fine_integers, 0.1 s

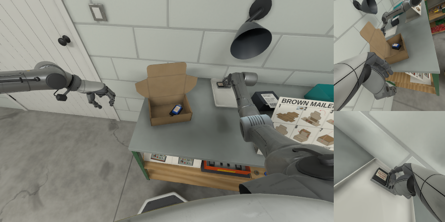R 747 -613 794, 14 -4 -99, 95 -26 15, 0, tips 27 85 102, 31 119 131, 5 43 70, -11 41 63. L 609 176 965, 0 0 -100, -29 96 0, 34, tips 14 -25 134, 25 -76 136, 7 -76 135, -11 -43 72. Base. Head -13 51. Camera 130 -18 1441, 61 -14 -78, -23 -97 0
74673,-61340,79432,24011,18365,1356,0,2723,8544,10193,3063,11901,13104,530,4305,7019,-1085,4076,6312,60923,17621,96458,4557,-31080,42,3444,1443,-2528,13391,2508,-7564,13551,676,-7621,13508,-1095,-4316,7158,0,0,0,-2281,8899

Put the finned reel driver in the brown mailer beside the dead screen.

73168,-60890,79380,24031,18394,1341,0,2738,8530,10309,3065,11709,13200,546,4296,6892,-1088,4078,6303,60952,17646,96436,4559,-31076,45,3445,1474,-2533,13395,2512,-7580,13554,681,-7563,13495,-1093,-4322,7214,-13,7,3,-2275,8898
